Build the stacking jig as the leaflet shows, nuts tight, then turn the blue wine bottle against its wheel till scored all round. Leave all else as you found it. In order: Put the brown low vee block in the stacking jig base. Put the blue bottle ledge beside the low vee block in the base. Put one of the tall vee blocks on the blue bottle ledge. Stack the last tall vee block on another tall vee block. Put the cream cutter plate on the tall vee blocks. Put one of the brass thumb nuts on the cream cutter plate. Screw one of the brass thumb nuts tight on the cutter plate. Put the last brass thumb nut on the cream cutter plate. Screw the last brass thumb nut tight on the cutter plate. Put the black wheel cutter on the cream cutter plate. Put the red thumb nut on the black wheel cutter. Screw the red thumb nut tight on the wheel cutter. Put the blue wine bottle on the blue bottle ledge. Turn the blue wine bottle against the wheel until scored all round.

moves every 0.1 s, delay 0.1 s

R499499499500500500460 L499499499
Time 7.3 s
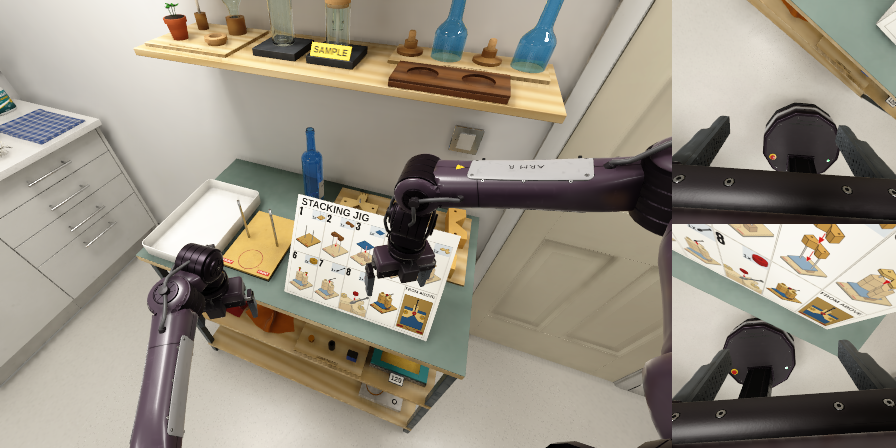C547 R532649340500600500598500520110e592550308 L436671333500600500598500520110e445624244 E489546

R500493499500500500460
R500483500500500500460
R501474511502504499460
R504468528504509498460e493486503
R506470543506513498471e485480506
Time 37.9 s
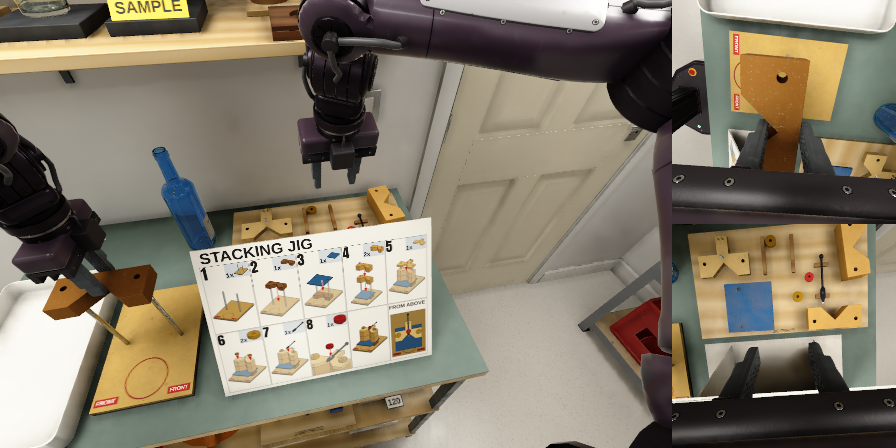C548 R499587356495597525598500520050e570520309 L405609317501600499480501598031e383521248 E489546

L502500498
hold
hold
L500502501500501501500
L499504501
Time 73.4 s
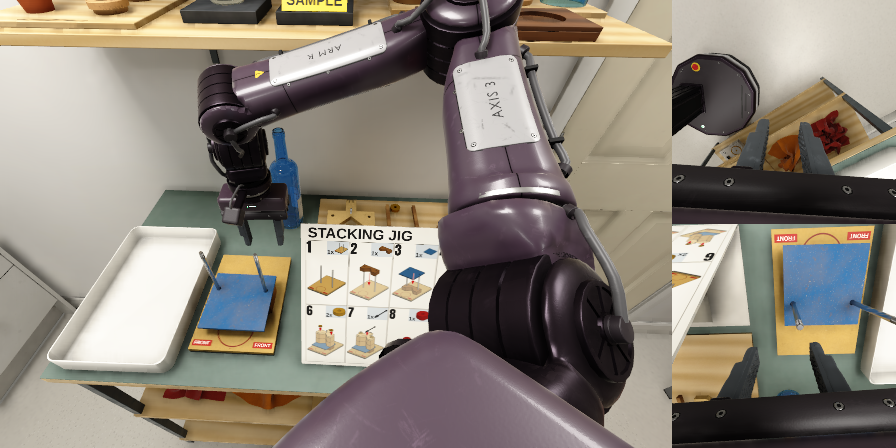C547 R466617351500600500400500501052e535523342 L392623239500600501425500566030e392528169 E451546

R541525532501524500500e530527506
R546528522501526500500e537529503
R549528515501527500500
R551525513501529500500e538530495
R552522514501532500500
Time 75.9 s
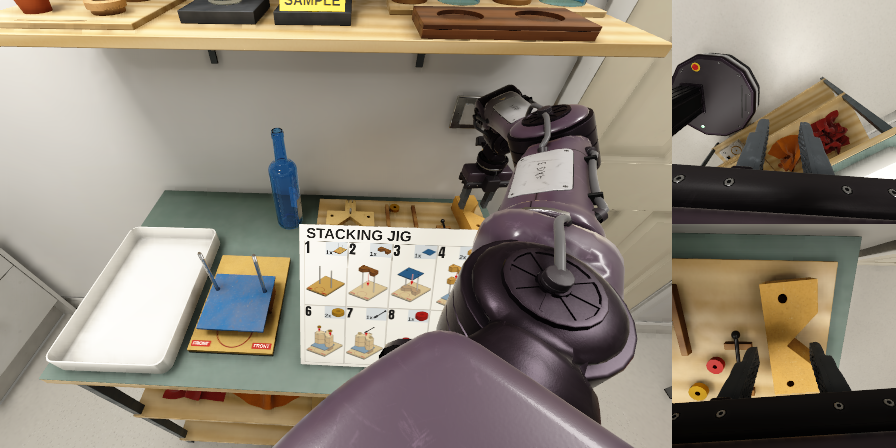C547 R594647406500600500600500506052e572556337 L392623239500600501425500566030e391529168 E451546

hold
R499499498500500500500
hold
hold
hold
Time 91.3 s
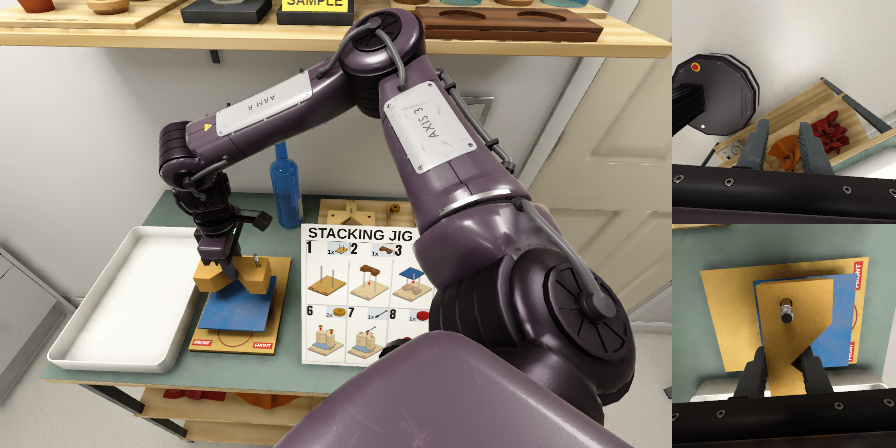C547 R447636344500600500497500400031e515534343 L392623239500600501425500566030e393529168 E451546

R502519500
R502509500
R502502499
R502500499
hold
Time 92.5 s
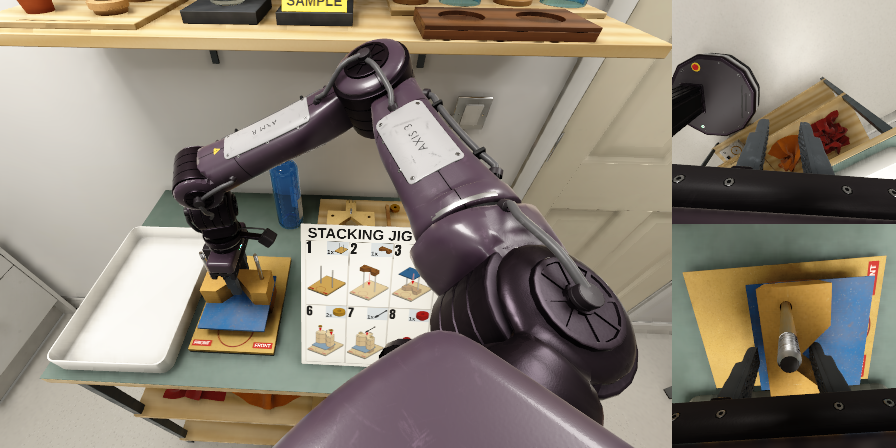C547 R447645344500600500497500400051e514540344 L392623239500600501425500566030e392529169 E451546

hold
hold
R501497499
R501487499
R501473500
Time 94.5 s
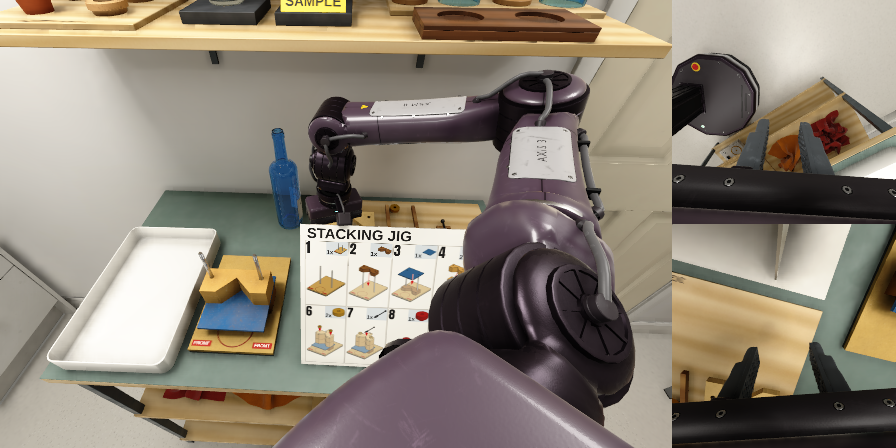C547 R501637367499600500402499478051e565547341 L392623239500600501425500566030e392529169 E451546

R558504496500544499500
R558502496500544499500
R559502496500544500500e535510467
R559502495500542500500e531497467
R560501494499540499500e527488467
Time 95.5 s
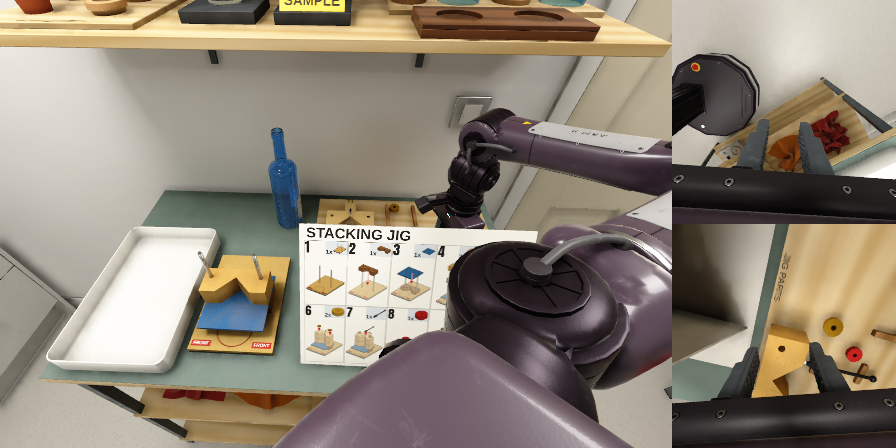C547 R566639363500600500475500597051e601547305 L392623239500600501425500566030e391528169 E451546

R544511494500523500500
R525516496500514500500
R508516498
R500509499
hold
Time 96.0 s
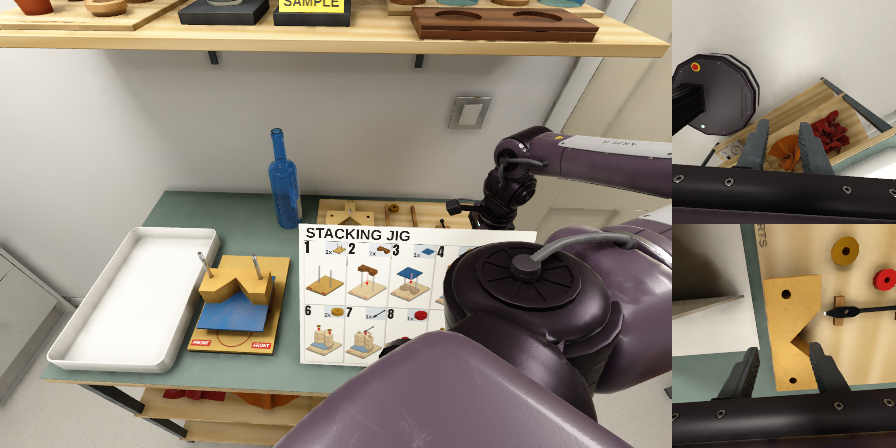C547 R581647361500600499504501600051e603542299 L392623239500600501425500566030e391528169 E451546

R500499497
hold
hold
hold
hold
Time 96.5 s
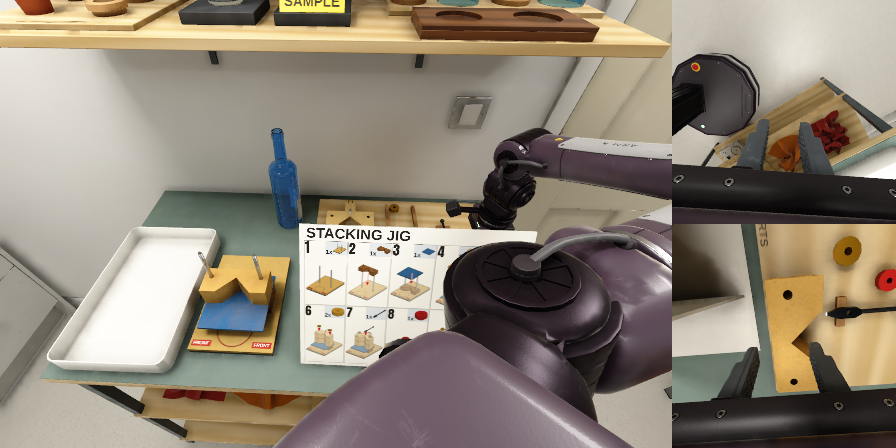C547 R581647361500600500504500600051e603542299 L392623239500600501425500566030e391528169 E451546

R499499499
hold
hold
hold
R500505499
R500511500501501500500
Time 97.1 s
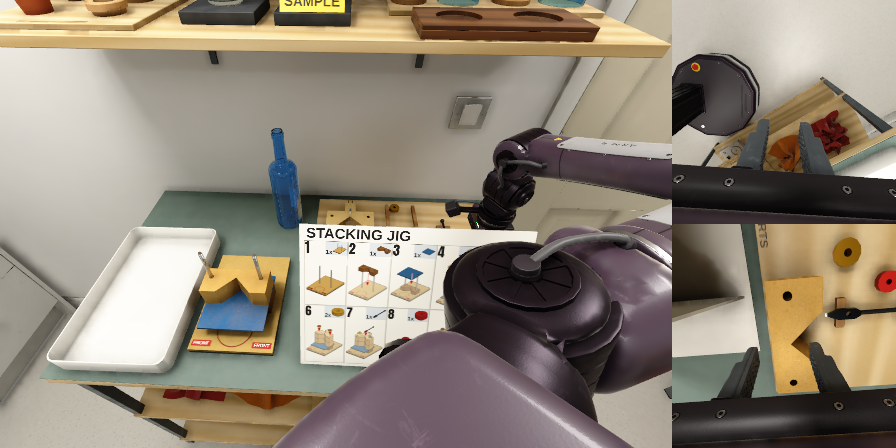C547 R581647361500600500504500600051e603542299 L392623239500600501425500566030e391528169 E451546

R500516500
R499518500
R499516499
R500510499
R500504498
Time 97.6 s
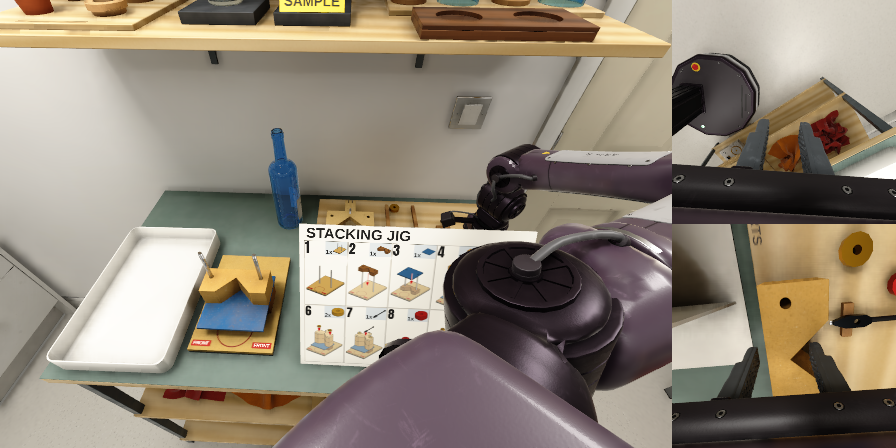C547 R580655361500600500505500600051e602544303 L392623239500600501425500566030e391528169 E451546

R500501498
hold
hold
R500499499500500501468
hold
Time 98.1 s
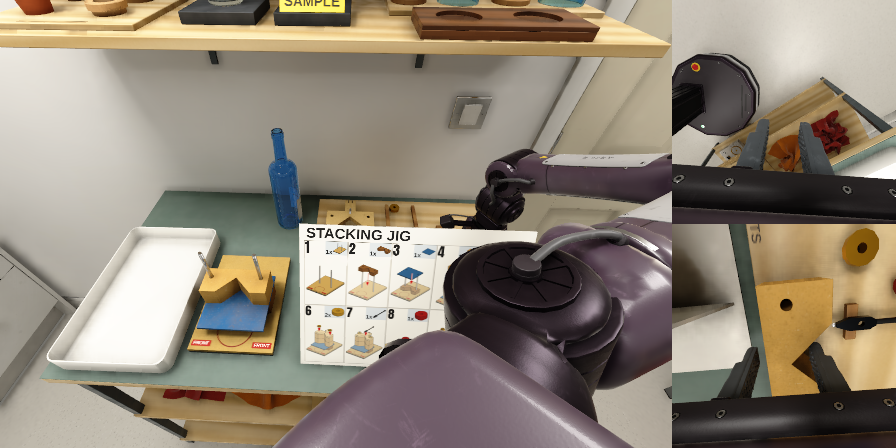C547 R580657361500600500504500600051e601544303 L392623239500600501425500566030e391528169 E451546

hold
hold
hold
hold
R500497499
R500487499
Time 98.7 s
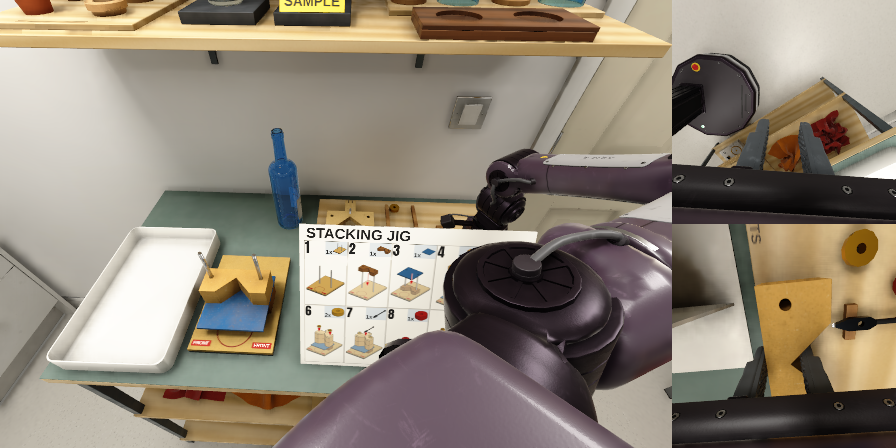C547 R580657361499600500505500600032e602544303 L392623239500600501425500566030e391528169 E451546

R499474500500498500500e504497490
R489464505500489500500
R477461512500478500500
R464473520500465500500
R454488525500454500500
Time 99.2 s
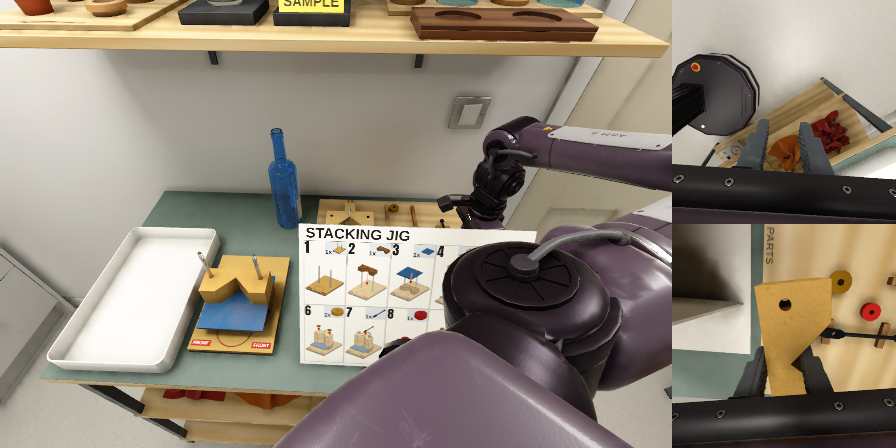C547 R573642365499600500480500598031e601542302 L391623239500600501425500566030e391528170 E451546

R448496523501450500500e481509536
R445497516501451500500e480515534
R444497508501452500500
R443497502501453500500
R442499498500453501500
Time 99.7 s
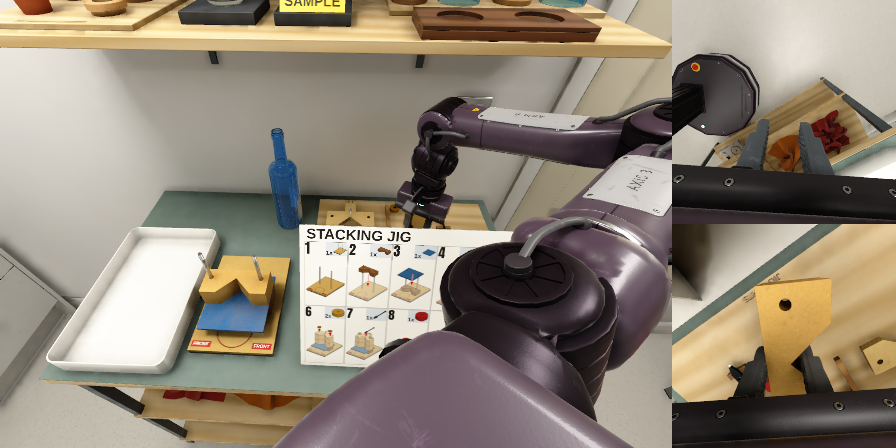C547 R544640374500600500410500543031e592547320 L392624239500600501425500566030e391528169 E451546

R442499497500454501500
R441499497500455500500
R442499497501455500500
R442499497501454501500
R442499496500454501500e456511525
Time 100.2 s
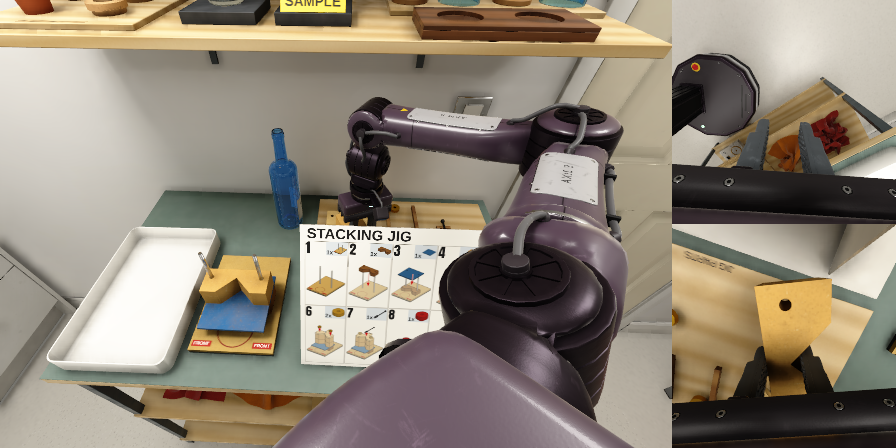C547 R512641373500600500410500457031e576556335 L392624239500600501425500566030e392528169 E451546

R442498496500455500500e450504524
R442495496501456500500e449498520
R445490491500458500500e451494515
R448482487500463501500e454485512
R456470482500473501500e461473507 Le499501503
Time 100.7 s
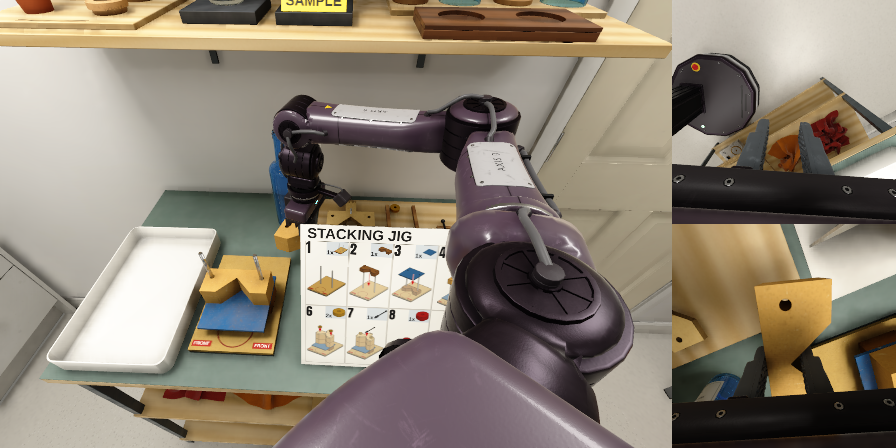C547 R481638370501600499471499404031e551557346 L392624239500600501425500566030e392528168 E451546

R464460478501482501500e468464502
R474454474500490500500e476459498
R480451472e480459495
R479451471e480459492
R475458470500500500500e475462489
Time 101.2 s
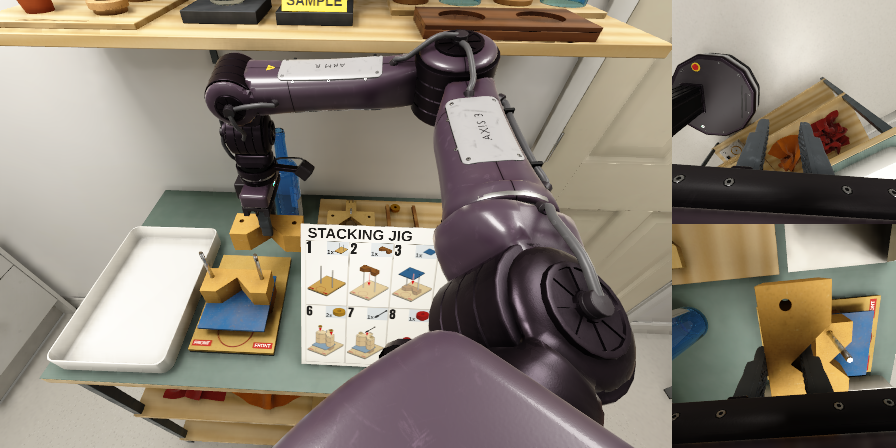C547 R464616358500600499495499400031e537538347 L392623239500600501425500566030e392528169 E451546

R465473469e464462485
R459488470e457468483
R469501479e466484488
R484508488
R496506496
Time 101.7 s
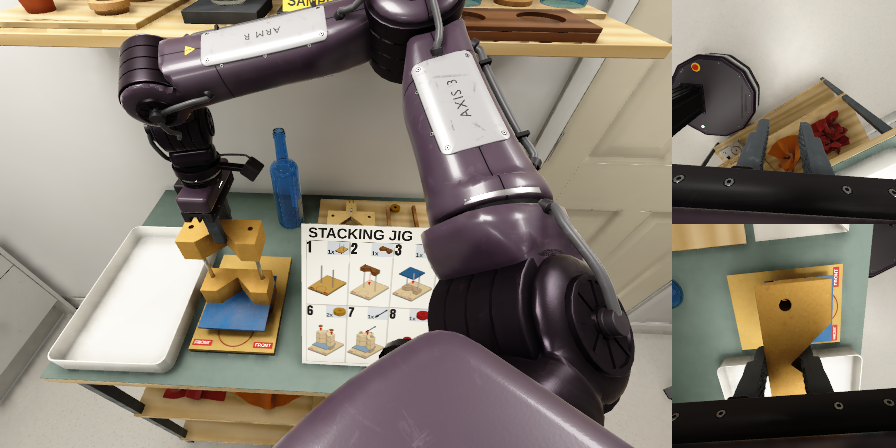C547 R447608344501600500495500400031e521521340 L393624239500600501425500566030e393528169 E451546

hold
R503499500
hold
R501500499
R501504499
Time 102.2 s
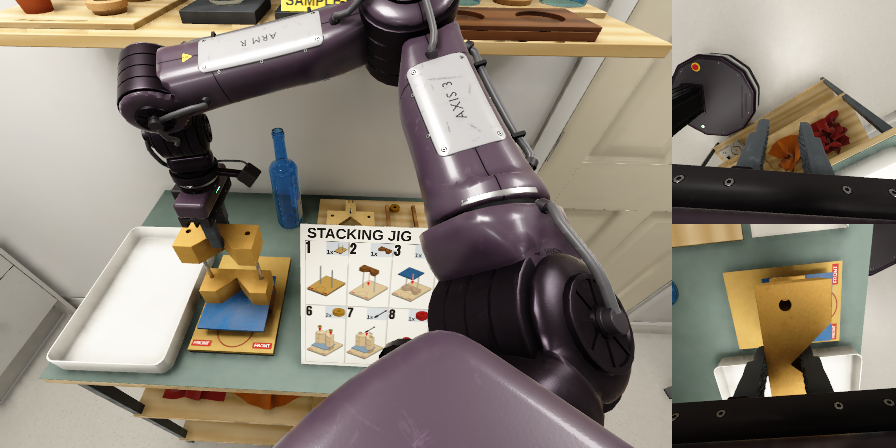C547 R446609344500600499495499400031e519521340 L392623239500600501425500566030e392528169 E451546

R503508500
R504507500
R503503500
R501501500
hold
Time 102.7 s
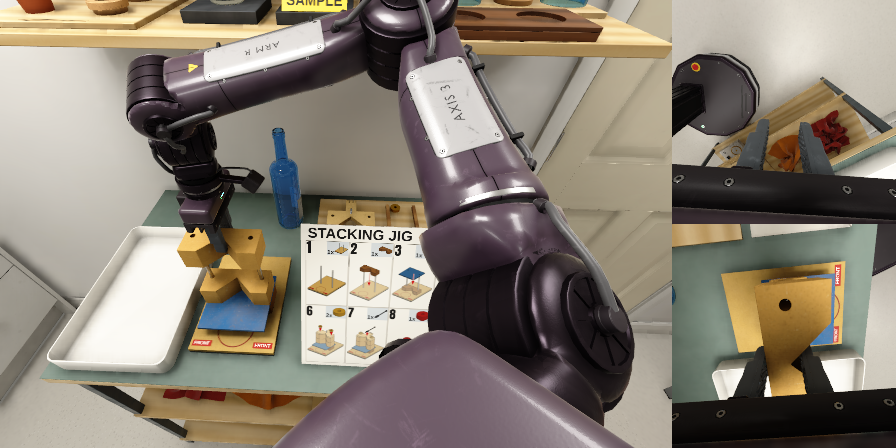C547 R447612344500600499495500400031e519523340 L392623239500600501425500566030e392528169 E451546

R500500499
R500500499
R501500498
R502500498
R502502499
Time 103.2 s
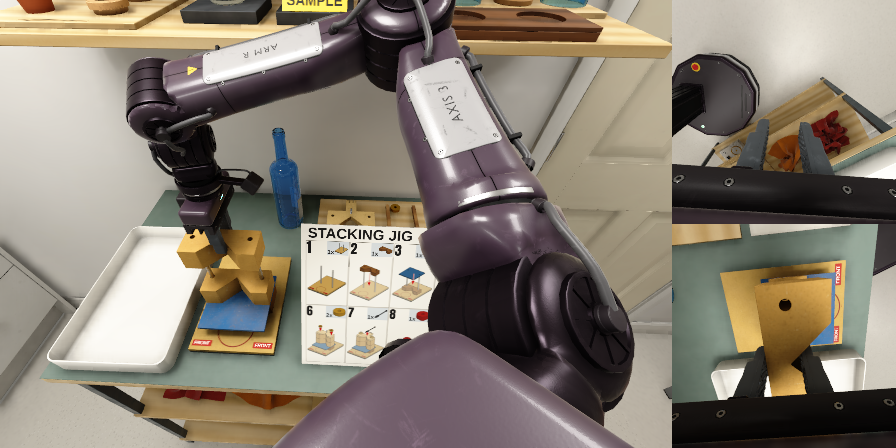C547 R447613344500600500495500400031e519523340 L392623239500600501425500566030e392528169 E451546

R502505499
R502507499
R502507499
R501504500
R500501500
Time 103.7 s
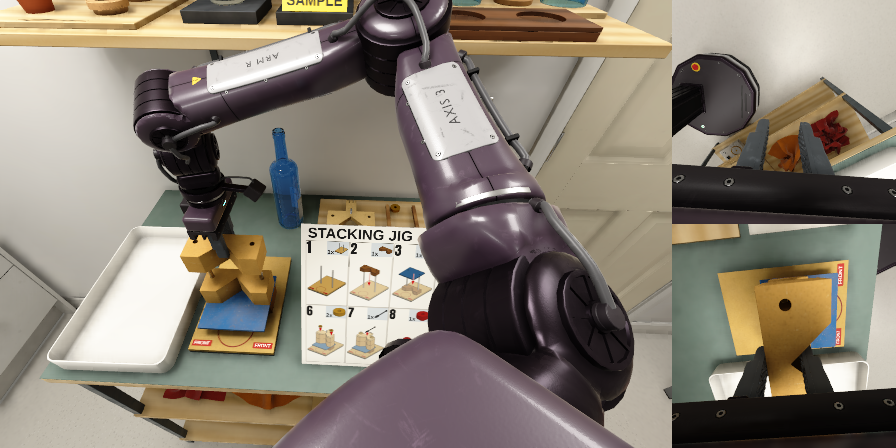C547 R447617344500600500495500400031e519525341 L392623239500600501425500566030e392528169 E451546

R500500499
R502500497
R502499499
R502500501
R501502500
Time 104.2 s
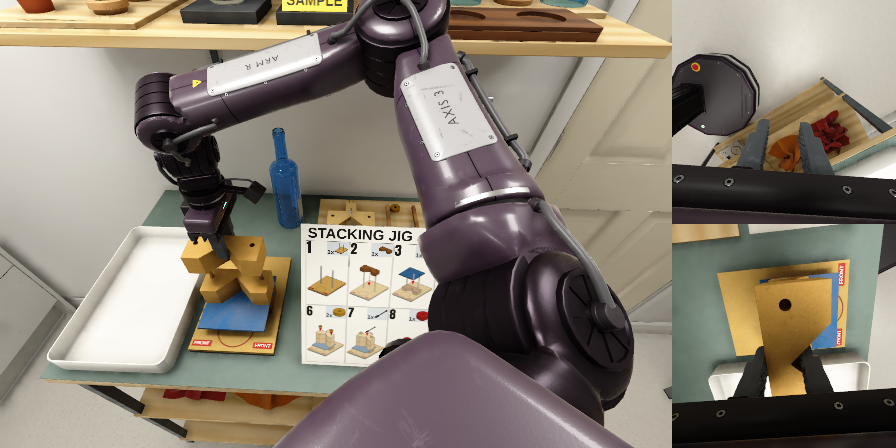C547 R447617344500600500495500400031e518525341 L392623239500600501425500566030e392528169 E451546

R501503498
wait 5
R502498499
hold
hold
R502504499
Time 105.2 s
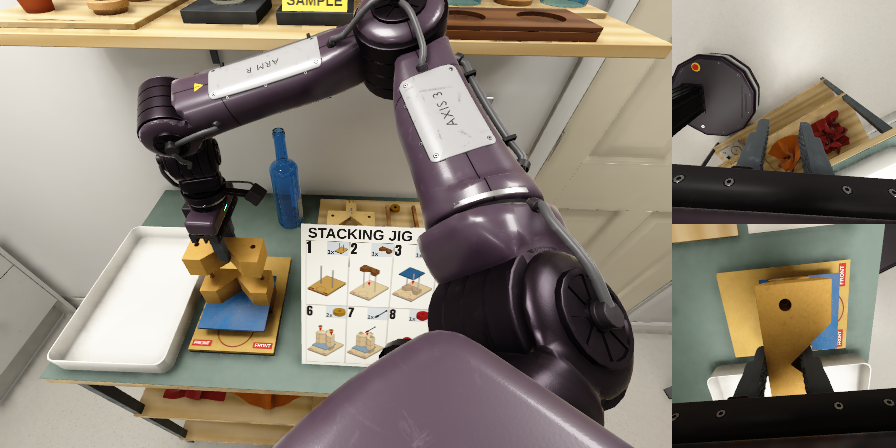C547 R447619344500600500495500400031e518526341 L392623239500600501425500566030e392528169 E451546

R502511499
R502519499
R502523500
R502522500
R502518500
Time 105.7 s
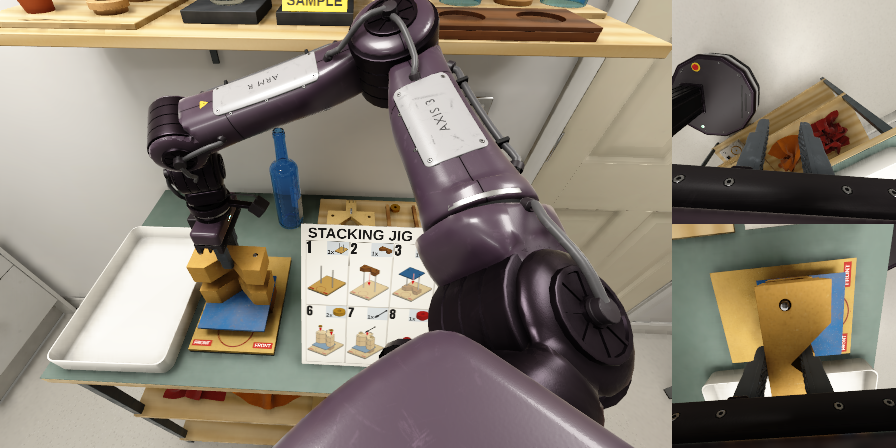C547 R447626344500600500495500400031e517530343 L392623239500600501425500566030e392528169 E451546

R502512499
R502506499
hold
hold
hold
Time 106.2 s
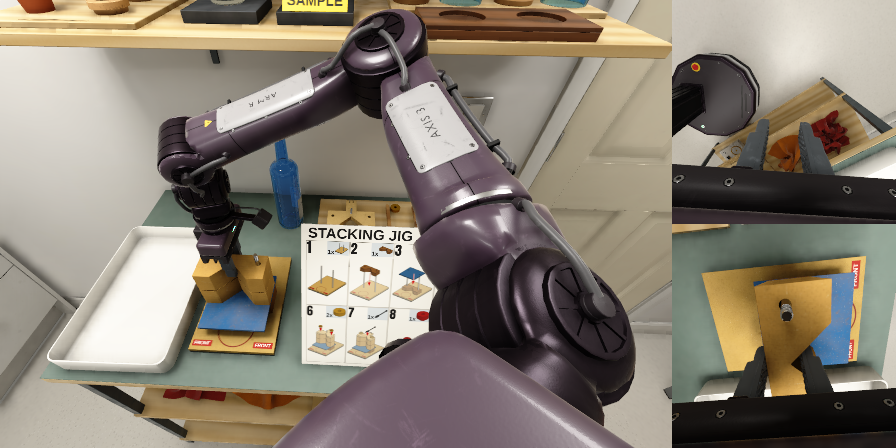C547 R447633344500600500495500400031e516533343 L393623239500600501425500566030e393528169 E451546

R502499500500500500540
R502499500500500500540
R502499500500500500540
R502499499500500500540
R502499499500500500540
R502499500500500500540
R501499500500500500540
R501500499500500500530
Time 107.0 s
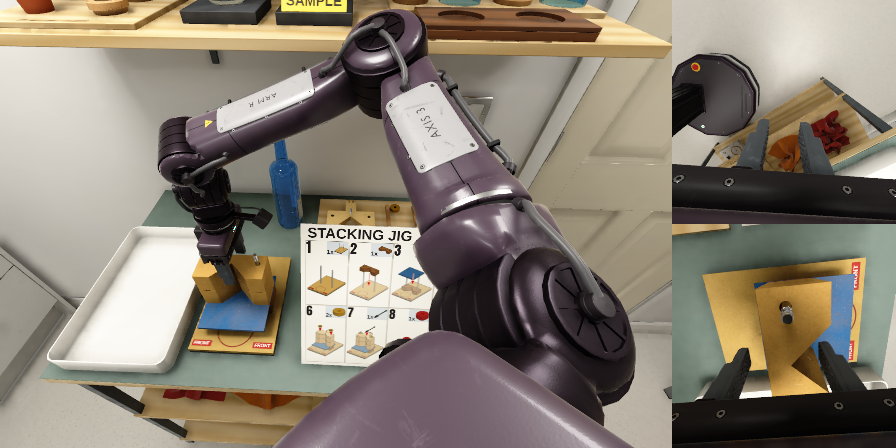C547 R447633344500600500495500400077e516533343 L392623239500600501425500566030e392528169 E451546

hold
R501499499
hold
hold
R501492500e498495498
R501480500e500488496
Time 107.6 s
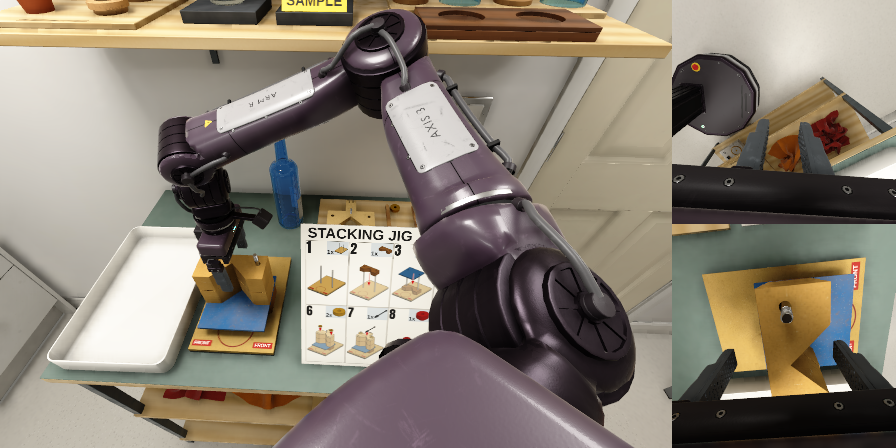C547 R447632344500600499495499400100e516533343 L392623239500600501425500566030e392528169 E451546

R505468503500505500500
R512460510500516500500
R521469520500529500500
R531492528500541500500
R539511532500548500500
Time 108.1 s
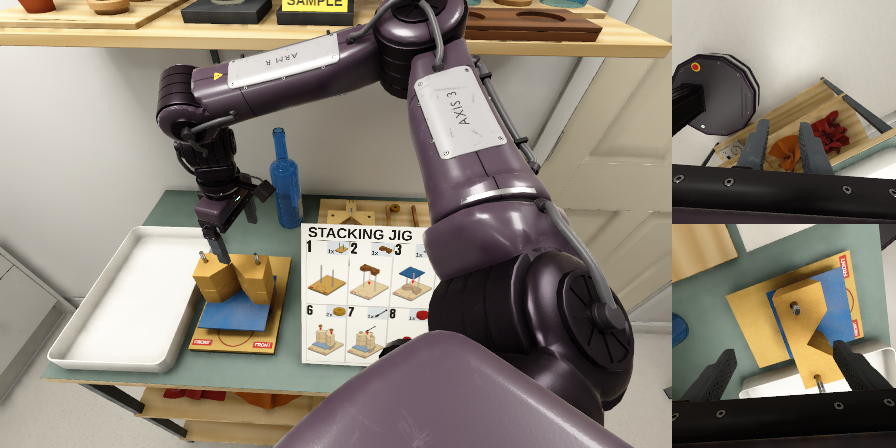C547 R453617351500600500464500407100e524527343 L392623239500600501425500566030e392528169 E451546

R545519530500550500500e534517507
R548522527501550500500e536517504
R549523525501550500500e536519502
R549523526501551500500
R546523529501550500500
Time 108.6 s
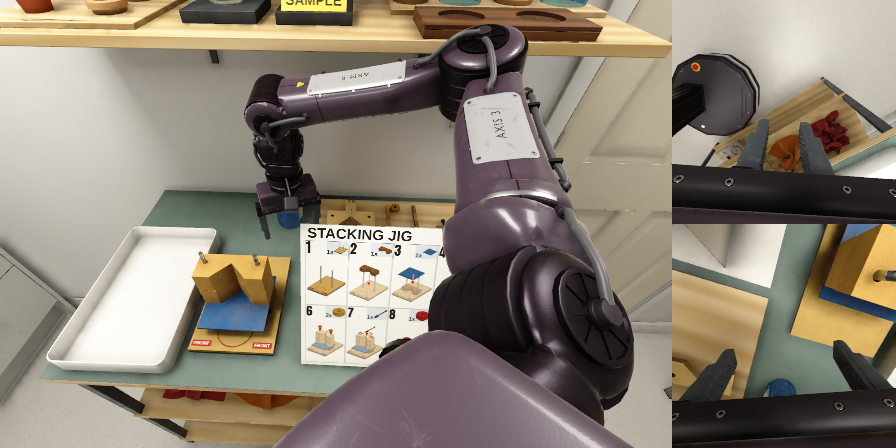C547 R478628367499600500403500476100e544536346 L392623239500600501425500566030e392529169 E451546

R542522534501550500500
R538519539500550500500
R534516544500550500500e500508501
R530514548500550500500e490504503
R526513551500548500500
